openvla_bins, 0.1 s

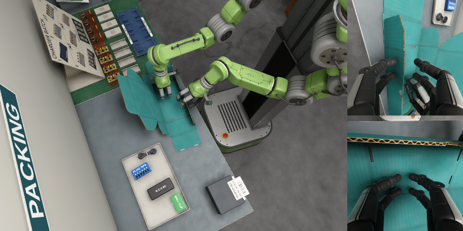R -51 -111 1161, 4 54 84, 37 78 -51, 15, tips 18 -15 146, 18 16 147, -18 16 147, -18 -16 146. L 53 -60 1089, -54 49 68, -76 6 -65, 36, tips 18 26 146, 18 -26 146, -18 -29 147, -18 26 147. Base. Camera 1886, -2 -36 -93

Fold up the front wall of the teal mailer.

128 128 128 128 128 128 58 128 128 128 128 128 128 128 128 128 128 128 128 123 131 130 128 128 128 64 128 128 128 128 128 128 128 129 128 128 128 128 128 128 128
